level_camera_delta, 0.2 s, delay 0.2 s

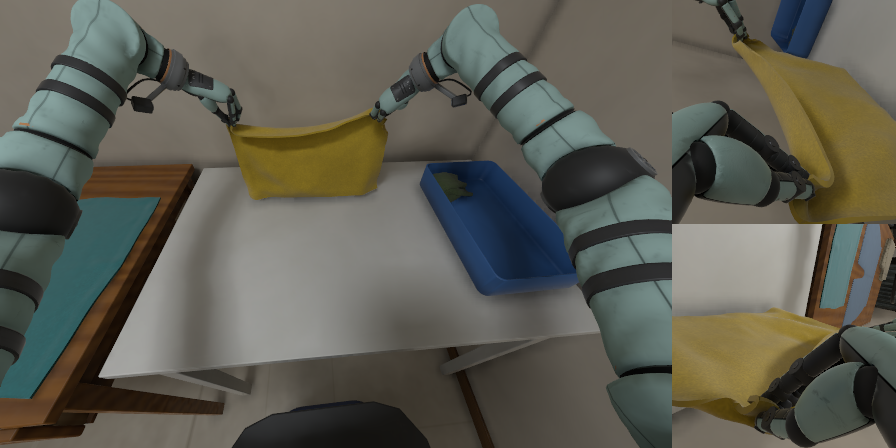R 111 234 545, -14 71 69, -88 23 -41, 0, tips 12 29 105, 18 42 105, 6 42 106. L -234 237 515, 0 91 42, -98 8 -16, 0, tips 16 -33 106, 19 -41 105, 7 -42 107. Base. Head -6 37. Camera 496, 2 76 65, 100 -2 0

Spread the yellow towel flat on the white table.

R501500499500500500499t502522492i498484493m498491495 L501500498t499475489i497513494m497509495 B500500500
